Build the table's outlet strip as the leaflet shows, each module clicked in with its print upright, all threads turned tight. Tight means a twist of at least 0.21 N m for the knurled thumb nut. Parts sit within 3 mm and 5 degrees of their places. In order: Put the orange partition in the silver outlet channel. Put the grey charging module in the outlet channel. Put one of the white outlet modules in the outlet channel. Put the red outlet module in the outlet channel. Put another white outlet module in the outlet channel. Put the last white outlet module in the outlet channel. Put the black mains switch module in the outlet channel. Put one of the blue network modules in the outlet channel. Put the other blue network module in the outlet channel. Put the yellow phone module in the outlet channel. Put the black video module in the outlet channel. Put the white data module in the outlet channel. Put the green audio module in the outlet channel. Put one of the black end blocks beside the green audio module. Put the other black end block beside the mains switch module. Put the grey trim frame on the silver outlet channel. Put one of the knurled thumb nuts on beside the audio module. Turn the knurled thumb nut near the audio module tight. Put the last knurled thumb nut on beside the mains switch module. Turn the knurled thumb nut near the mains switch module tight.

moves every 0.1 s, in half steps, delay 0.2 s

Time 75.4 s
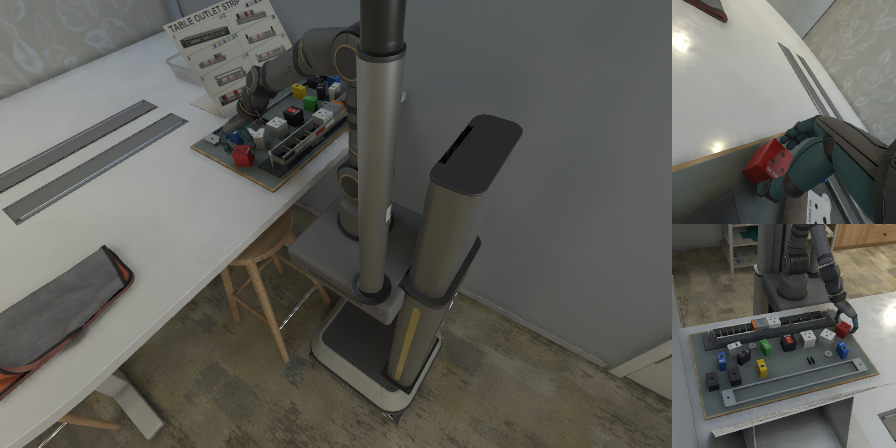C550 R426643434500600500401500514057t513505604i518574605m504574605e509564390

hold
Rm500495500
Rt500505500i500495500m500495500
Rt500504500i500495500m500495500
Rt500504500i500495500m500495500
Rt500499500i500499500m500501500
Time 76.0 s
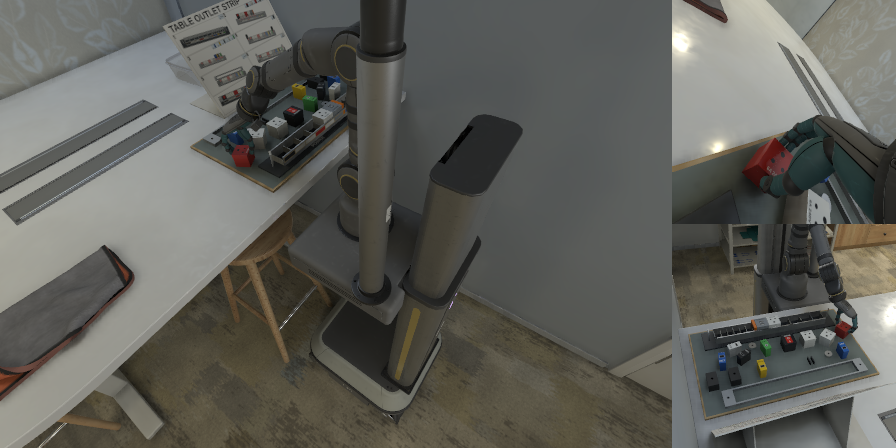C550 R426643434500600500401500514044t513511604i518567605m504567605e509564390

Rt500506500i500497500m500499500
Rt501513498i500493499m500497499
Rt501518497i500490498m500495499
R499492502
R499476502t501517497i499488498m500493499
R501448503
R502422501
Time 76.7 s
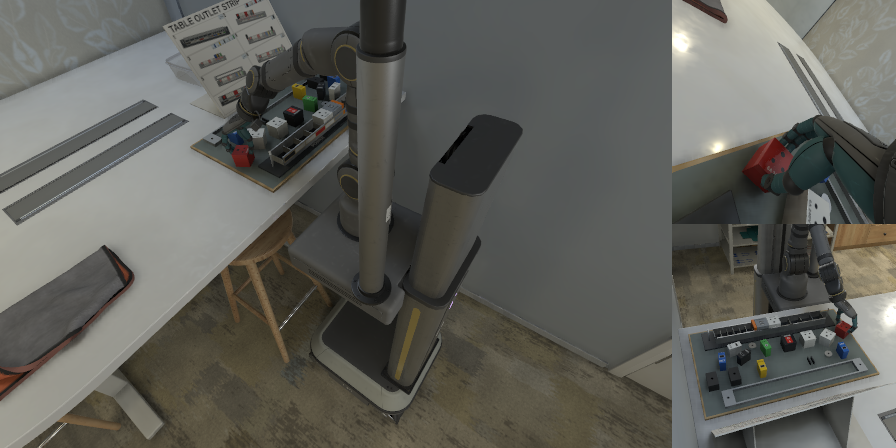C550 R426642434500600500401500514040t513513604i518565605m504566605e509564389

R512414507500504500500
R531430518500508500500
R561456538500518500500
R594480557500528500500
R619494570500536500500
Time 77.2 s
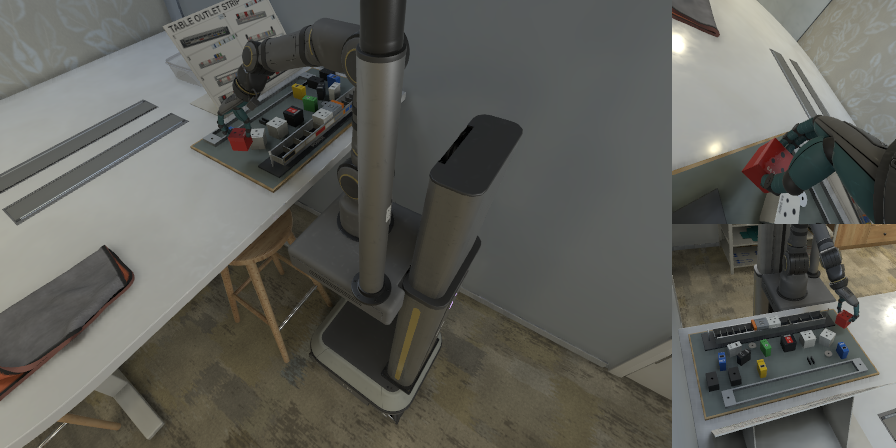C550 R429628436500600500401500516040t513513604i517565605m504565605e513564386

R634498576500540500500
R639500579501542498500e521510461
R640500582499542497500e509508468
R631502577499540497500e499504478
R616502568498536499500
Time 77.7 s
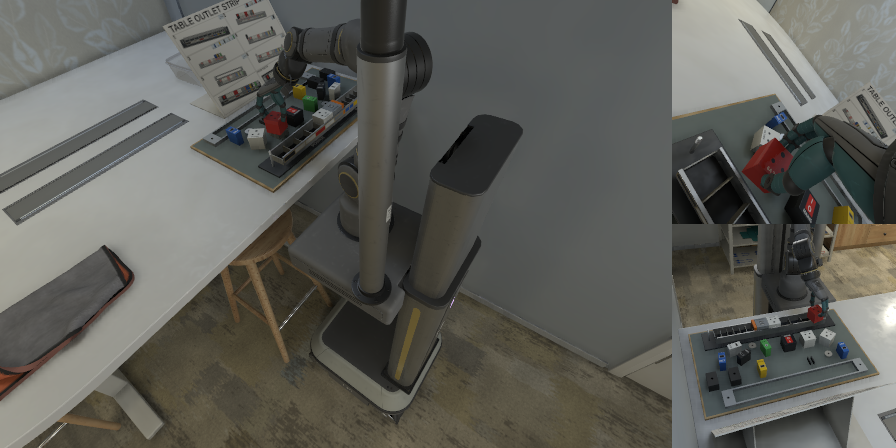C550 R454626450499600500409499541040t513513604i517565605m504565605e521566378

R588506552501528498500
R556512535
R527514518501508498500
hold
hold
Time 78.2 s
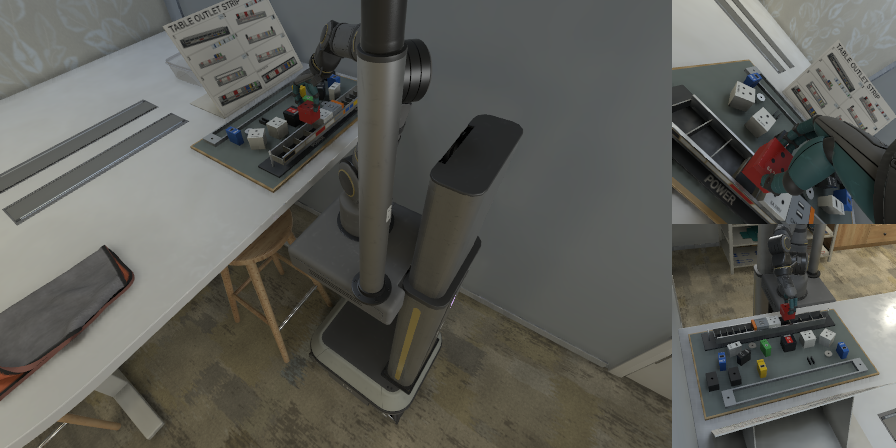C550 R474628461500600500419500559040t513513604i517565605m504565605e521566375

hold
R499500502
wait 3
R499500502
R499502502501498498500
R501506503
R501510503
R501512503
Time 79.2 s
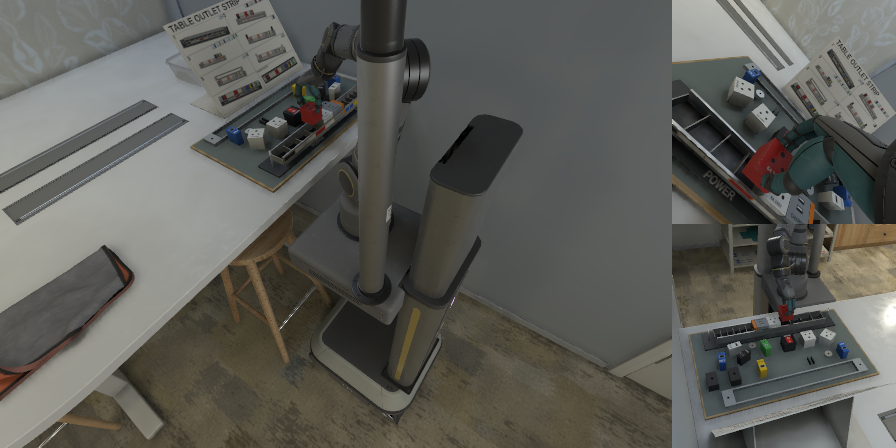C550 R475629462500600500420500560040t513513604i517565605m504565605e520566376

R499512502
R499512502
R499512502
R499512502
R499512502
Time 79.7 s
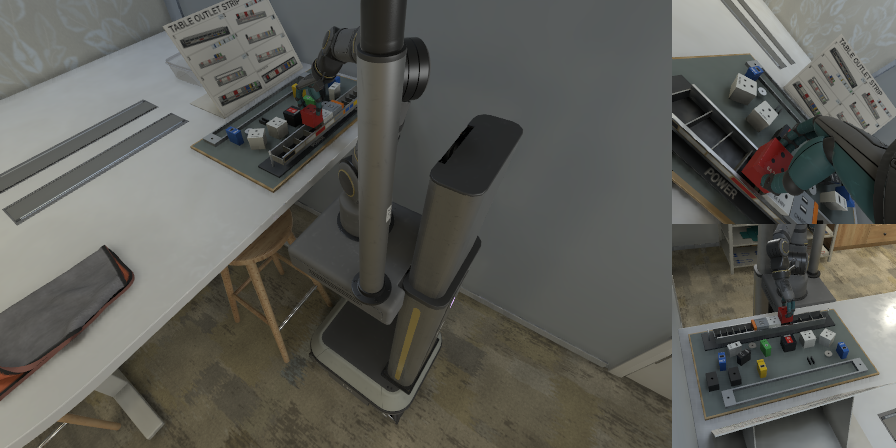C550 R475631462500600501420500559040t513513604i517565605m504565605e520566376

R499512502
R499512502
R499514502
R499514502
R499514502
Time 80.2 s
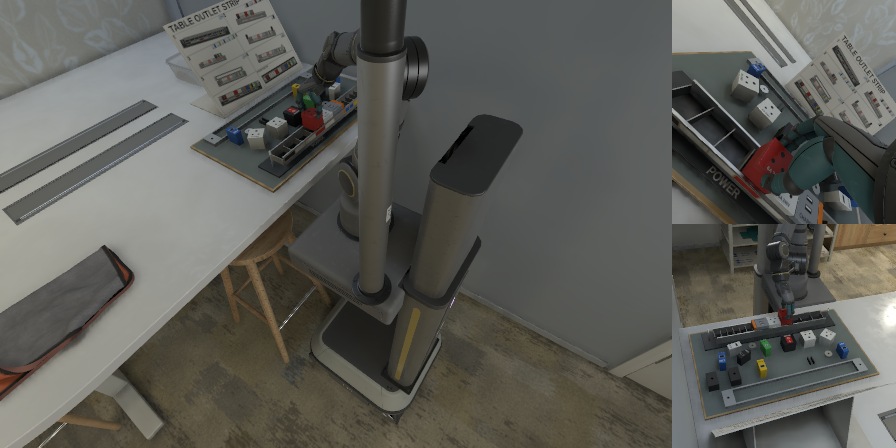C550 R475634462500600501420500559040t513513604i517565605m504565605e520566377

R499512502t500517497
R499510502
hold
hold
R500502500
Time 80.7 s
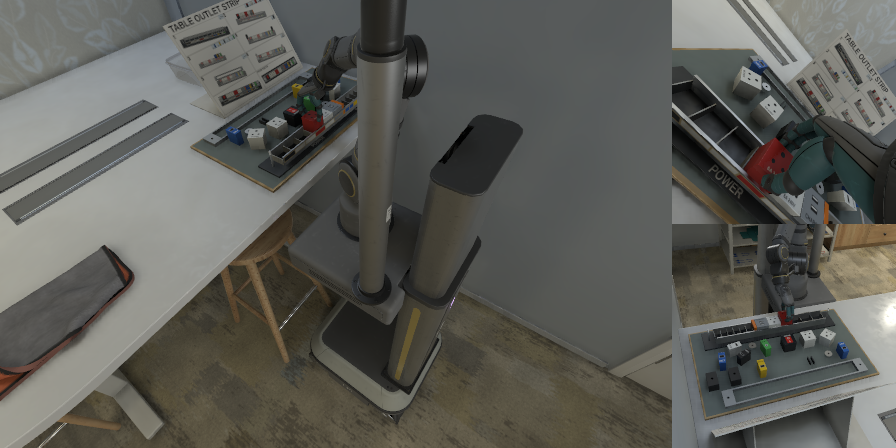C550 R475636462501600501419500559040t512513604i517565605m504565605e520565378

hold
hold
R499512502t501521496i500486498m500492498
R499522502t502532491i500478495m500488497
R499528502t503537487i500475493m500487496
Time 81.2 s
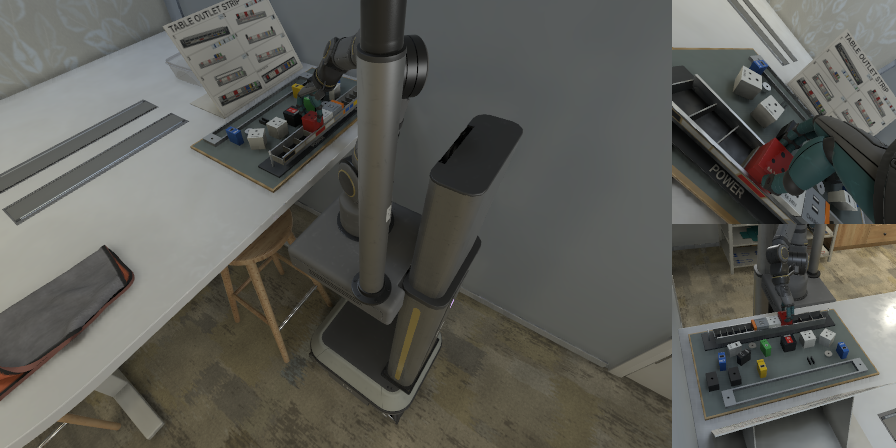C550 R475637462500600501420500559040t512513604i517565605m504566605e520565378

R501530503t503538486i499475492m500486496
R501528503500500500500
R499524502
hold
hold
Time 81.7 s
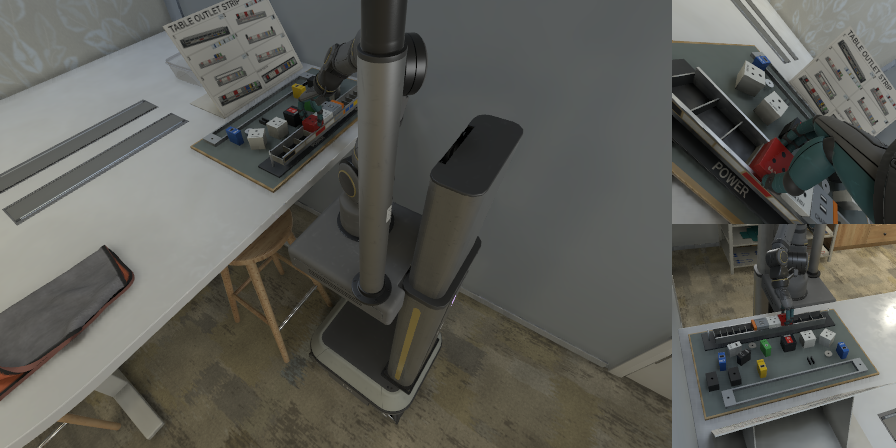C550 R475640462500600501420499559039t512513604i517564605m503565605e520565379

hold
R501506503t502520496i500487498m500493499
R501502503t501500500i500499500m500499500
R501500503t500499500i500501500m500501500
R499496502t500499500i500501500m500502500
R499484502t500499500i500502500m500502500
R499470502t500498500i500502500m500502500
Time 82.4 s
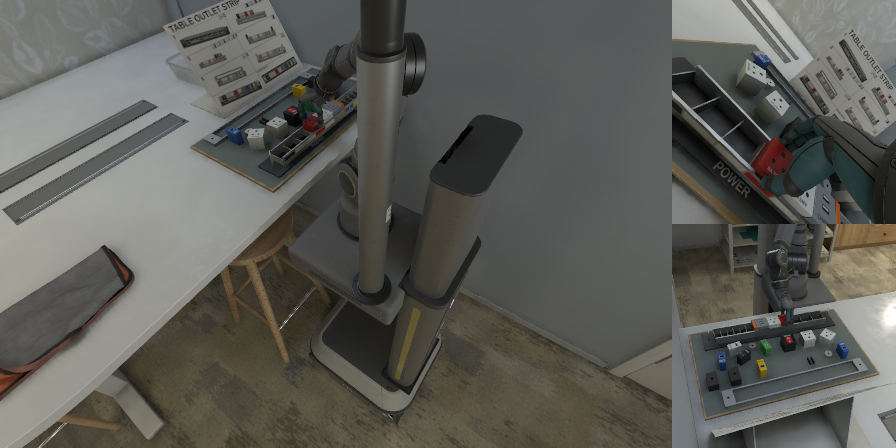C550 R475641462500600501420500559043t512511604i517566605m503566605e520565379

R493456500500506500500t500491500i500509500m500508500
R480454498500512500500t500493500i500507500m500507500
R451464492500530500500t500496500i500504500m500504500
R421482488498550499500
R392494483498568499500
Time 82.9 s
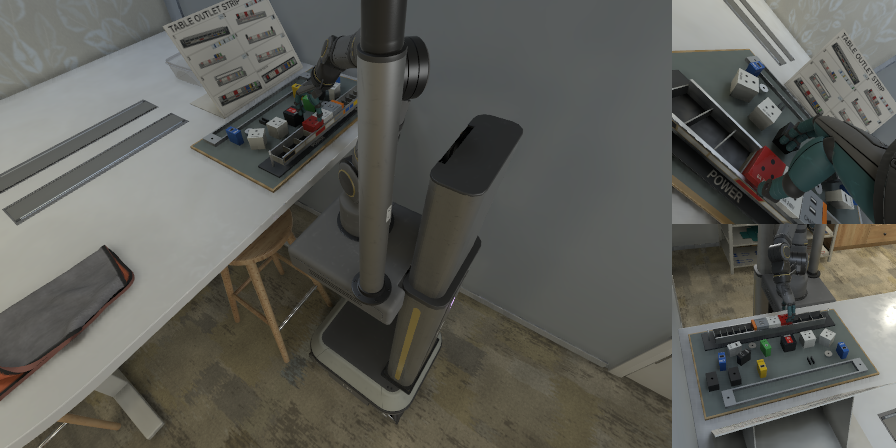C550 R473634462500600501422500563057t512504604i517574605m503574605e520566377

R373498479500580500500
R365500477502584501500
R364502476502584501500
R378506479501574503500t500501500e432496553
R396510480501564503500
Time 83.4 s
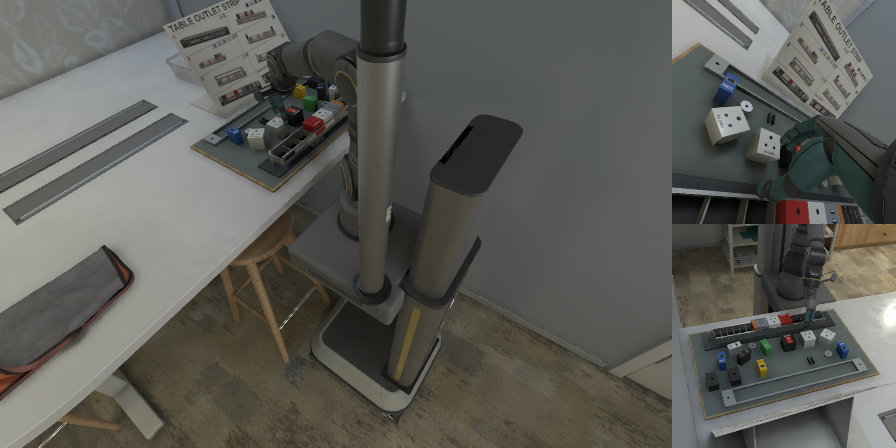C550 R451632458502600500462501592057t512504604i517573605m503574605e510566374

R428512488502544504500
R457512494502526504500
R480508498
hold
R497504501
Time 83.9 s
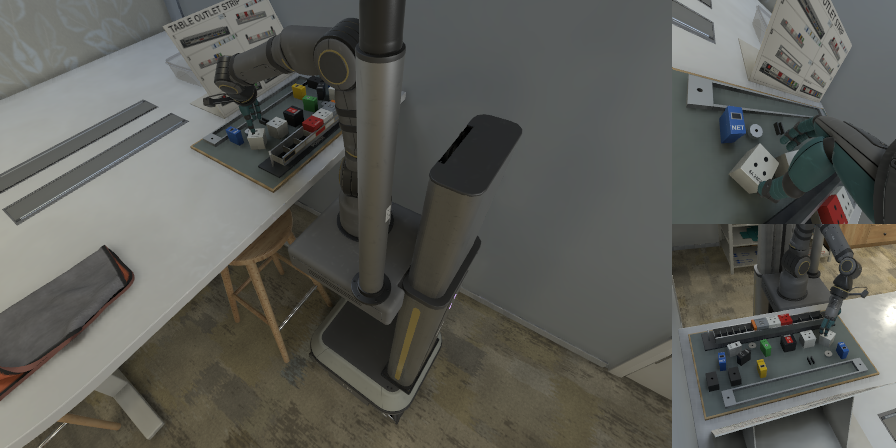C550 R434635455501600500498500600056t512505604i517573605m503574605e502564390

hold
R499502502
hold
hold
hold
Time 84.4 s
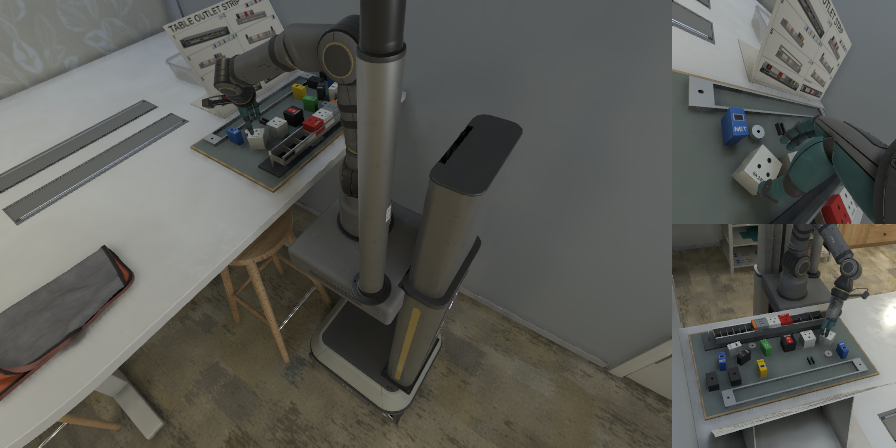C550 R433635454500600500498500600056t512505604i517573605m503574605e503564394

R500518500
R498536499
R497544501
R499538502
R499524502
hold
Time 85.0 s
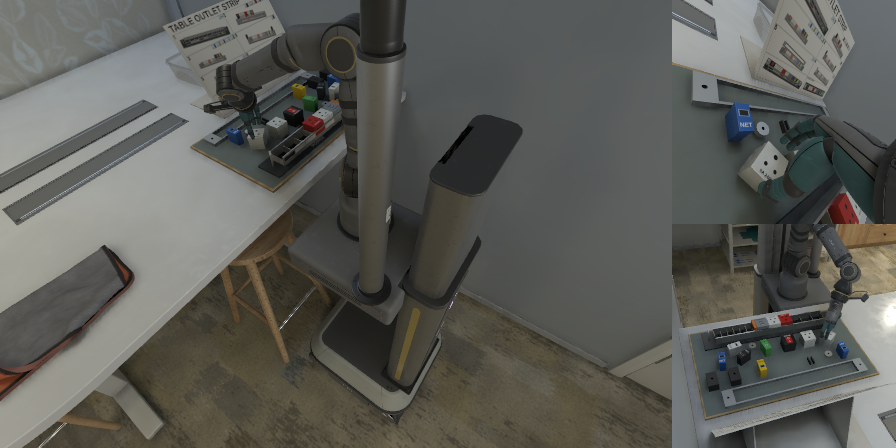C550 R433640454500600500498500600056t512505604i517573605m503574605e504565400

hold
hold
Rt500503500i500497500m500497500
Rt500505500i500495500m500495500
Rt500505500i500495500
Rt500505500i500495500m500495500
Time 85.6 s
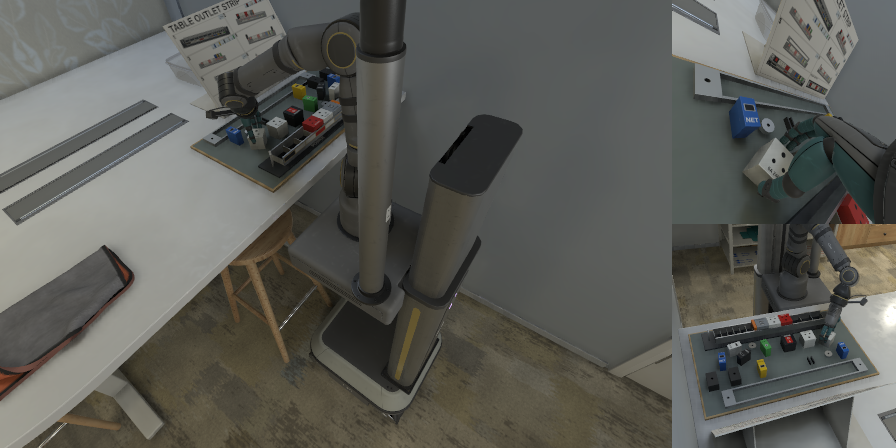C550 R433643454500600500498500600053t512506604i517572605m503572605e504566403

Rt500505500i500495500m500495500
Ri500495500m500495500
Rt500499500i501500500m500498500
Rt501506500i500497500
Rt501513498i500493499m500498499
Rt501518497i499490498m500496499
R500498500m500495499
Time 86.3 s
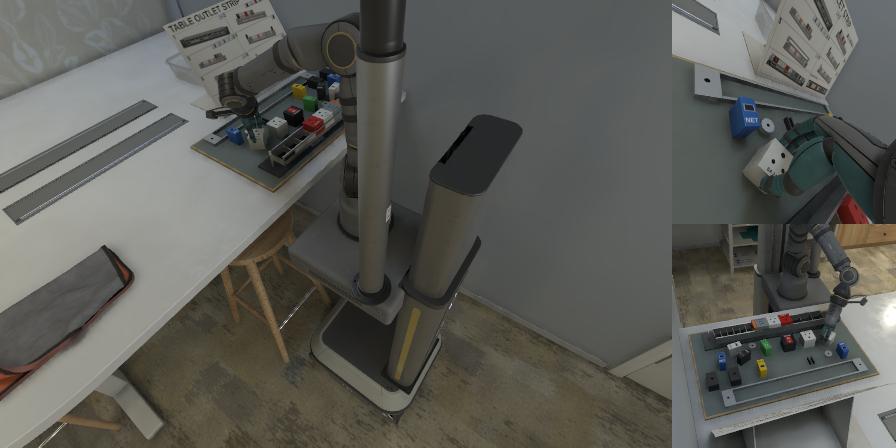C550 R433643454500600500498500600043t512510605i518566605m503566605e504566403

R500484500t501517497i500488498m501493499
R502462501
R502434504
R506418501500498500500e475494388
R519426499498486499500e472504365
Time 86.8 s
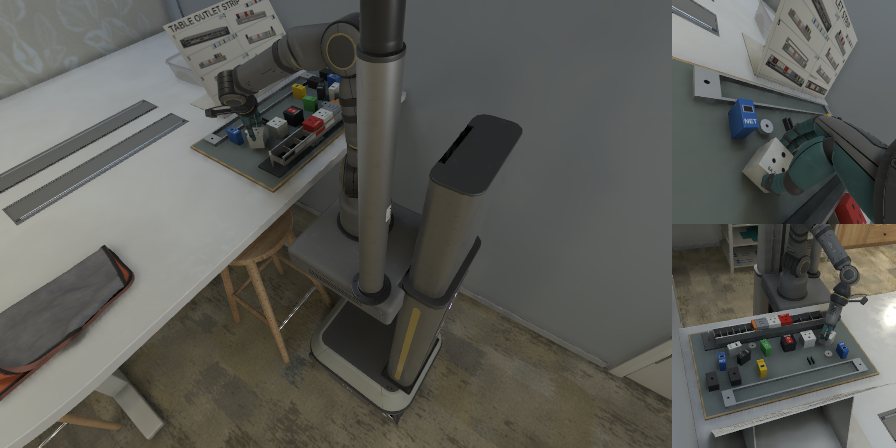C550 R433641454500600500498500600040t513513604i518565605m504566605e504565401

R540444498500468500500e491510369
R573466499500442500500e526514381
R602480497501422503500
R622490497499408502500
R629496497499406502500
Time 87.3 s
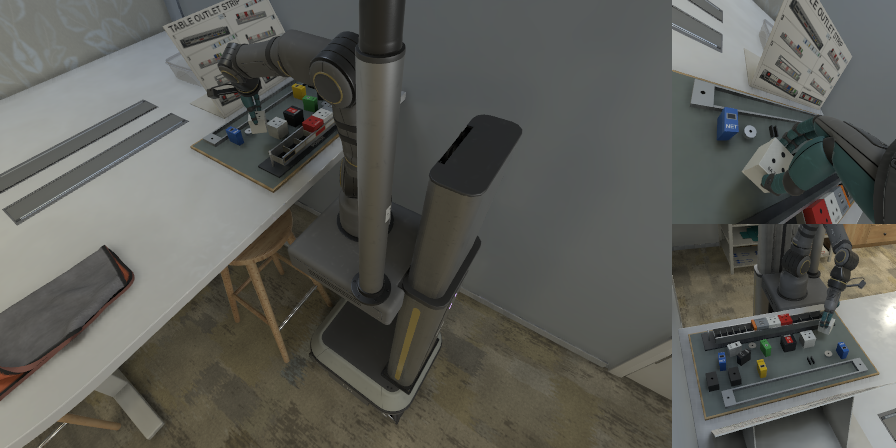C550 R438628454501600500483501599040t512513604i518565605m504566605e501566376

R617502499500412500500
R599506498500426500500
R566512499498448499500
R539516500498470499500
R515514502
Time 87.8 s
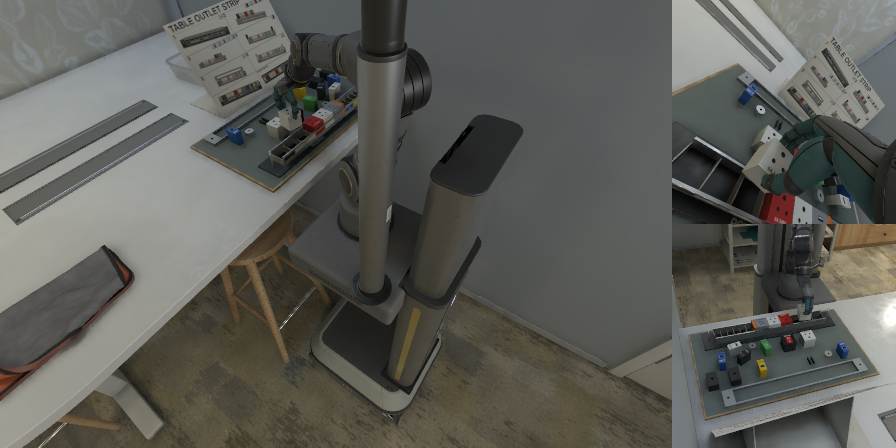C550 R463626453499600501429499570040t512513604i518565605m504566605e521568368

hold
R501502503
hold
hold
Rt502517497
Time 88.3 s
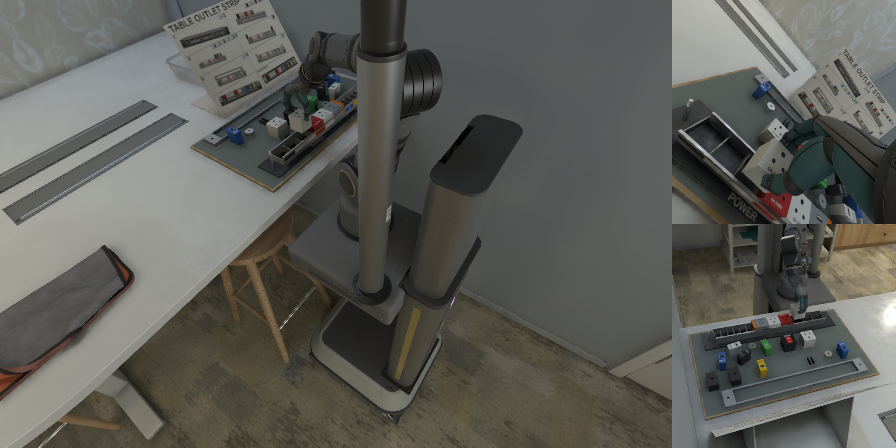C550 R468629453499600500420499560040t512513604i518565605m504566605e523568370

hold
hold
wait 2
R501502503501500498500
R501504503504502498500
R502508501
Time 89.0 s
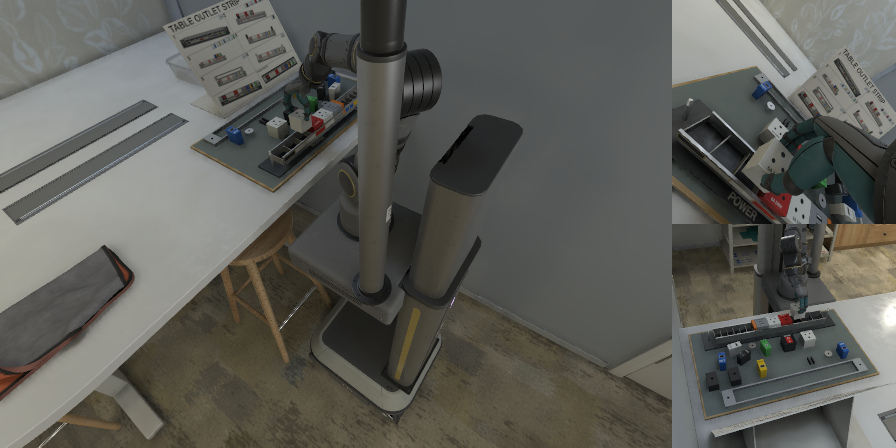C550 R468629453500600500420500560040t513513604i518565605m504566605e523568370

R500510500
R500512500
R499512502
R500512504
R501512503
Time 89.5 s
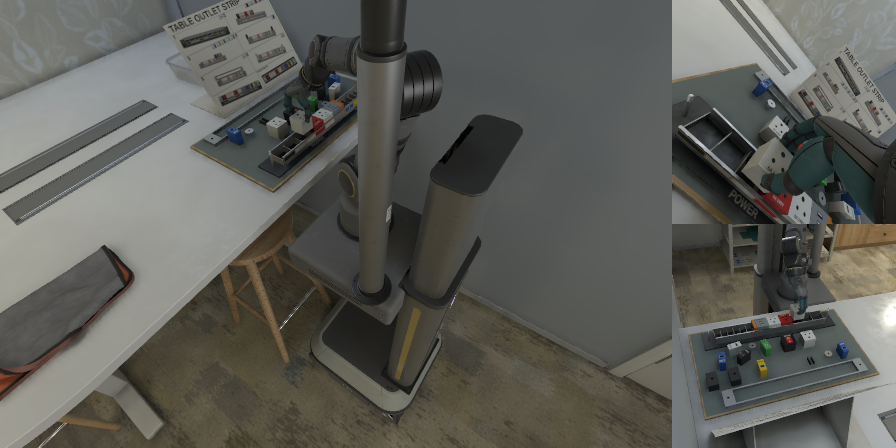C550 R468630453501600502421499561040t513513604i518565605m504566605e523568369

R499512502
R499512502
R499512502
R499514502
R499514502
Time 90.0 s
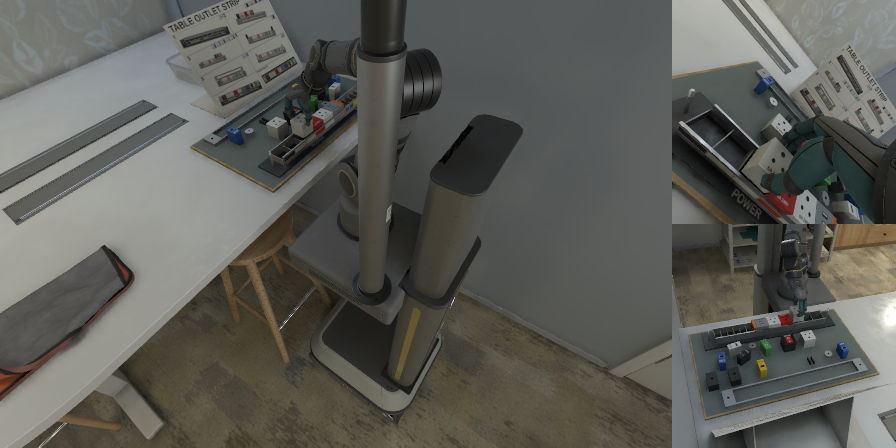C550 R468633453501600502421499561040t513513604i518565605m504566605e523568370

R499512502
R499512502
R499512502
R499510502
hold
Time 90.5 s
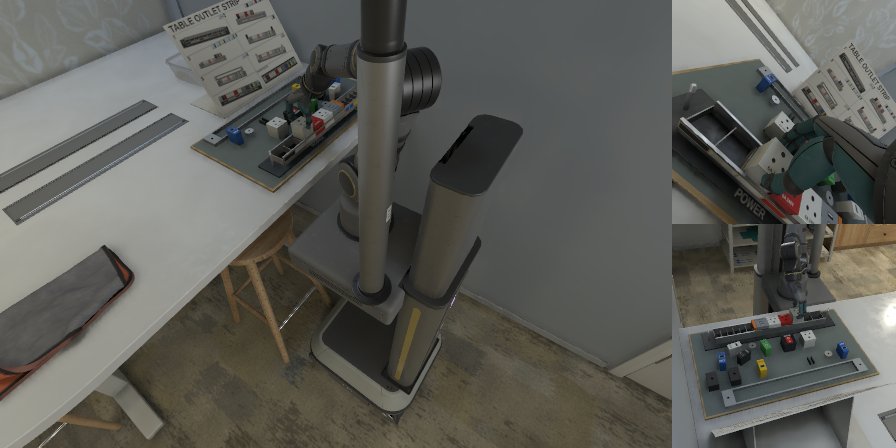C550 R468635453501600502421499561040t513513604i518565605m504566605e523568371

hold
R499502502
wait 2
R499512502t503526493i499482496m500490497
R499522502t504536488i499476494m500486496
R499530502t505537487i499475493
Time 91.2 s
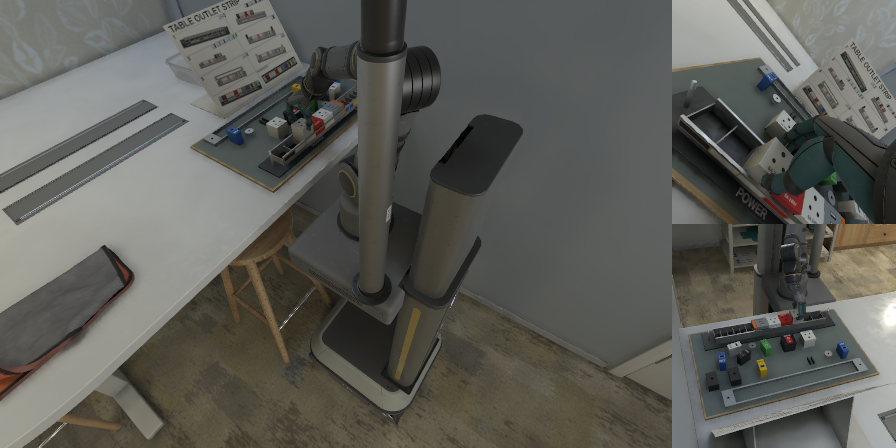C550 R468636453501600502421499561040t513513604i518565605m504566605e523568371

R499532502t504537487i499475493m500486496
R499530502
R499522502
R499518502
hold
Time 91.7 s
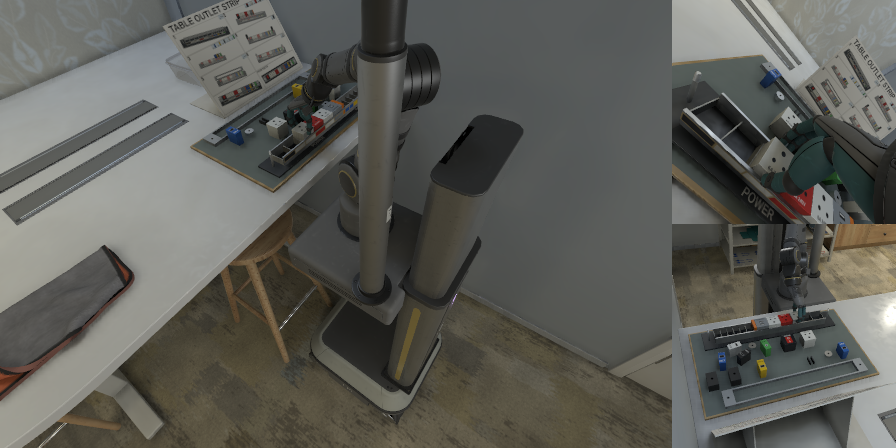C550 R468640453500600502421499561039t513514604i518565605m504565605e523567373

hold
R499506502t503529492i499481496m500489498
R499502502t501510498i500493499m500496499
R499500502t500499500i500501500m500501500
R499496502t500499500i500501500m500501500
R499484502t500499500i500502500m500502500
R499468502t500499500i500502500m500502500
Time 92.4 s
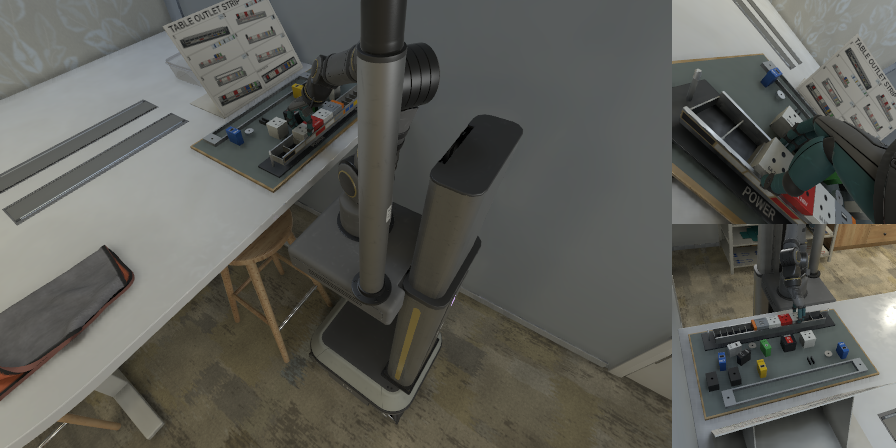C550 R468641453501600502421499561042t513512604i518566605m504566605e523567373

R493452500t500494500i500505500m500506500
R481446496t500491500i500508500m500508500
R452458488498500499500t500494500i500505500m500505500
R422478479t500498500
R390494470497498501500
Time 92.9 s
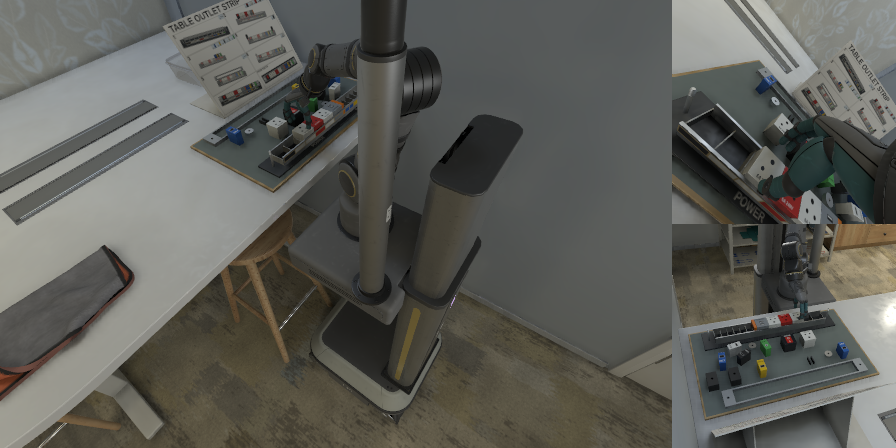C550 R466633452501600502421499561056t513505604i518573605m504573605e523568371

R371498466t500501500i499500500
R360500462
R357500460
R360500462
R372500465499498502500
